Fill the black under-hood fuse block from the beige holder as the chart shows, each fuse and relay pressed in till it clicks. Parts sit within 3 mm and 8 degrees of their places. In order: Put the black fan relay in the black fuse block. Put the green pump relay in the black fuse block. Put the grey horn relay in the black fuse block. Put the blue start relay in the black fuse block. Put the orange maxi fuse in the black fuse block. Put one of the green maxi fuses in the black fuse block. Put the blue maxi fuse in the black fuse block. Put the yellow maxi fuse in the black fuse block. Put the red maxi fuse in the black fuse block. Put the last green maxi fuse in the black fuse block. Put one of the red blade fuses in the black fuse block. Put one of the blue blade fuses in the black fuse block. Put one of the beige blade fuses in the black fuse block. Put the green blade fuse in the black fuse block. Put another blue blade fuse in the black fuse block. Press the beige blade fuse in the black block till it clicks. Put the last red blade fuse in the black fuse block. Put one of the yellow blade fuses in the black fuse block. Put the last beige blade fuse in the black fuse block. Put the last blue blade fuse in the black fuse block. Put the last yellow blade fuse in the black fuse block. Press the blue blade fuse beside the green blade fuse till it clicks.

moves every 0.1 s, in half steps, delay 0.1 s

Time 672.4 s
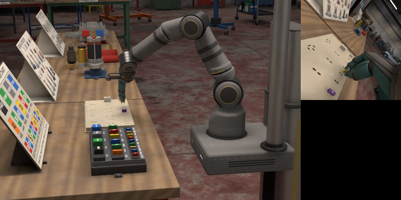C516 R472643743499600508487492599000t513534604i521546605m506547605e539561684

R513472371
R516488363
R516496358499502498500
R518498357
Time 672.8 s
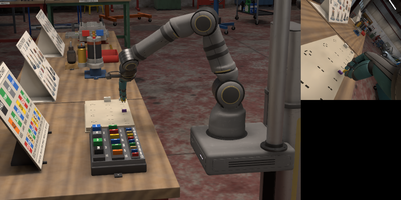C516 R474638724498600508487492599000t513534604i521546605m506547605e547557680

R515500357
R518500357
R515500357500502500500
R515500357
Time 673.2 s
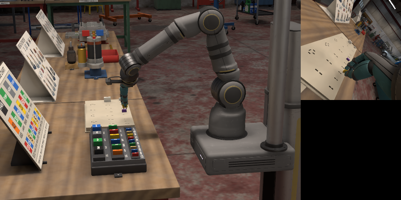C516 R476638703499600508488492599000t513534604i521546605m506547605e551556676

R516502358
R517502360499502498500
R517504365
R514510382t503517493
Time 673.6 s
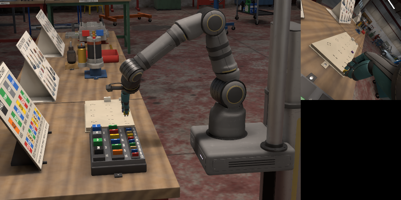C516 R478638681498600508489492599000t513534604i521546605m506547605e551556672

R510518404
R506524438
R503528467
R501524488
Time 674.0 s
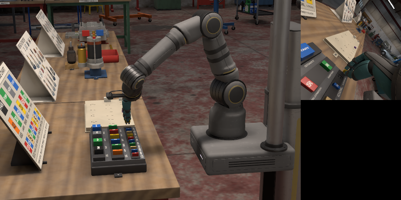C516 R480641667499600508490492599000t513534604i521546605m506546605e548558668

hold
hold
hold
R499502503
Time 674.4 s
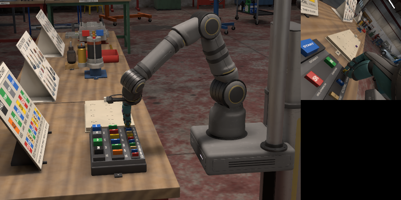C516 R480643666499600508490492599000t513534604i521546605m506546605e546559667

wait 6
R500500500501502502500
R502502499502504504500
R502504499
R500506500
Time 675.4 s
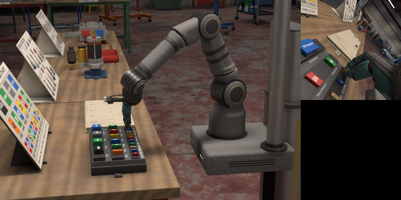C516 R480643666499600508490492599000t513534604i521546605m506546605e546559667

R498506501
hold
hold
hold
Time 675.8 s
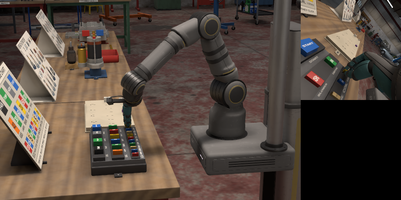C516 R480644666498600509491491599000t513534604i521546605m506546605e546559667

R500506500t504520492i497490496m498490495
R500508500t504522490i497489495m498489494
R500512500
R498514501
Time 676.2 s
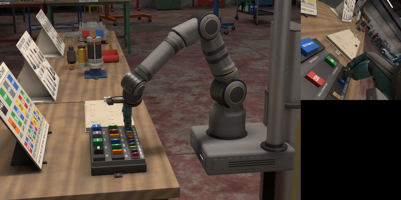C516 R480644665498600509491491599000t513534604i520546605m505546605e546559666

R498518501m499490495
R498520501
hold
hold
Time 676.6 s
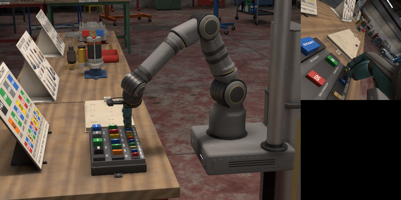C516 R480645665497600509491491599000t513534604i521546605m505546605e545559666

Rt502522490
hold
hold
R501504502
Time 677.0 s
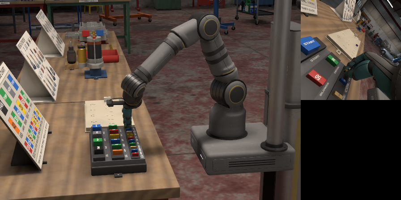C516 R480646665497600509491491599000t513534604i521546605m505547605e545559666

R501498502
R501496502500500500500
hold
hold
hold
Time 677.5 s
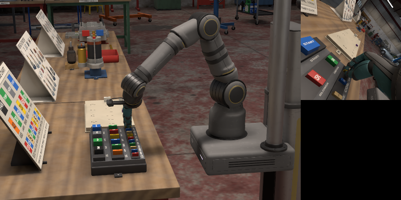C516 R480646665497600509491491599000t513534604i521546605m505547605e545559666

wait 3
R498498501t502518492i497491496m499491495e507500487
Rt501507498i499497499m500496499
Rt500499500i500501500m500501500
R500496500t500499500
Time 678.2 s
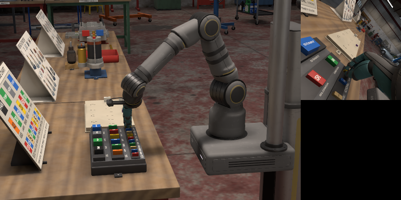C516 R480645665497600509491491599001t513533605i520546605m505547606e546559665

R500492500t500499500i500502500m500502500
R500486500500498500500t500498500i500502500m500502500
R501474502499488498500t500495500i500505500m500505500
R501464502499476498500t500489500i500510500m500510500
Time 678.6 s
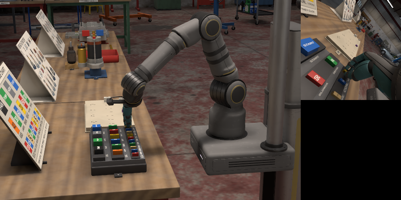C516 R480644665497600509491491599006t512531605i521549605m505550606e546559665

R502456504499466498500m500508500
R502452504499460498500
R504448503499456498500
R506444503498454496500
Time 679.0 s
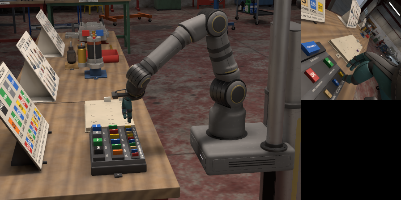C516 R480638666497600507474492596024t512521605i521558605m505558606e552557668

R509444504498452496500
R512444505498450496500
R514446504499450498500
R516448505499450498500
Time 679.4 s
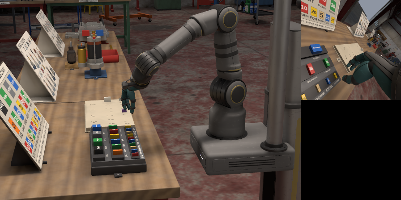C516 R482629666497600506451493587025t512521605i521558605m505558606e562554674

R517450507499450498500
R519452506498448496500
R522454507498448496500
R524456508498448496500
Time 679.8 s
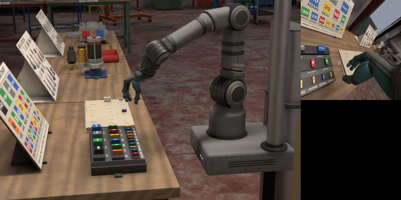C516 R485622666496600504429495571025t512521605i521558605m505558606e572554681

R527460508498448496500
R527460508498448496500
R530464509498446496500
R531466508498446496500
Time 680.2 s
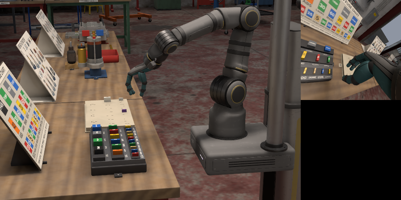C516 R489616667497600502413496549025t512521605i521558605m505558606e583556689

R531470508499446498500
R530474509498446496500
R527480508498446496500e528536566
R522484507498444496500e518536568
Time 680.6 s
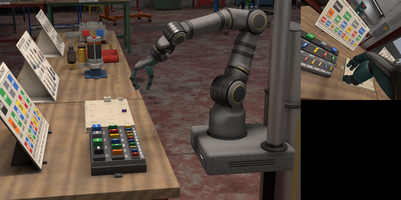C516 R494611669498600501403498522025t512521605i521558605m505558606e591561698

R519488506498444496500e509536568
R516490505500446496500e501534563
R511494503501460497500
hold
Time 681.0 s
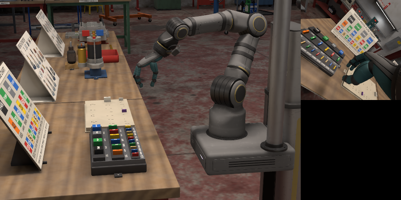C516 R497609669500600500400500493025t512521605i521558605m505558606e593566708

hold
hold
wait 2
R496502493500508500500t500506500i499494500m500494500
R494508485500516500500
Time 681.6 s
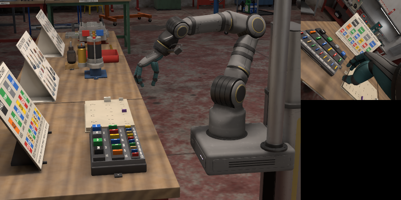C516 R498609669500600500401500487025t512521605i521558605m505558606e593568711

R490516472500530500500t500506500i500494500m500494500
R487522462501540502500t500505500i500494500m500494500
R483526455501548502500t500505500i500494500m500494500
R481530451502550504500t500505500i500494500m500494500
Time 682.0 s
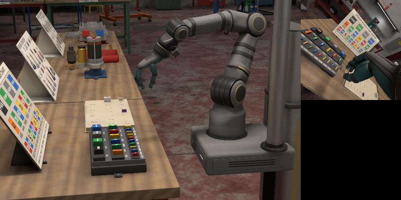C516 R497610666500600501400500498012t513527605i520551606m505551606e592565706

R482530448502552504500t500506500i500494500m500494500
R482532448502552504500t500506500i500494500m500494500
R482530448502552504500m500498499
R482530448501552502500t500506498i499496498m500496498
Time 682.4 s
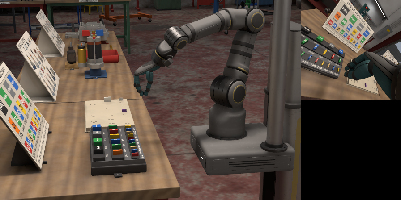C516 R494615659499600502403498525000t513533605i520545606m505544606e588558694

R482530448499552503500t501508497i499495498m500496498
R482530448499552503500m500495498
R482530448502552504500t500504498i499498499m500497499
R483530450502552504500t500504499
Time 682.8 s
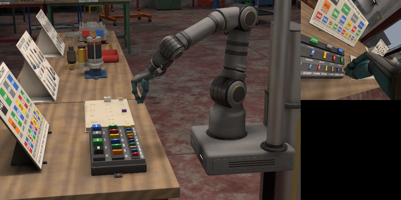C516 R492619651498600503414497550000t513536604i520542605m506542605e578555684

R483530450502552504500
R481530451502552504500
R481530451502552504500
R481532451501552502500
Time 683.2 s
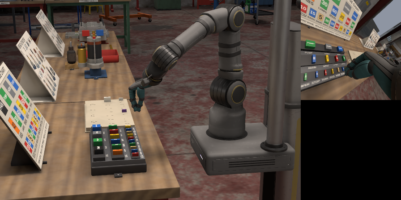C516 R489624643498600505431495572000t513535605i520542605m506542605e566554674

R485534454501552502500
R486538456501552502500
R486542460502552504500
R487548466502552504500
